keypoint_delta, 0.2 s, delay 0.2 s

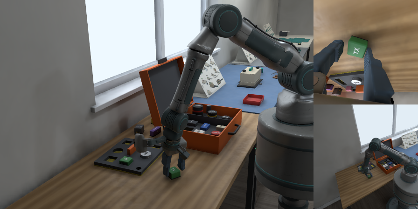R 19 658 1101, -12 97 21, -87 -1 -49, 57. Base. Camera 685, -1 32 95, 100 3 0

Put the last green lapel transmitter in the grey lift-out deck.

R499501499465499480536499521 B500500500
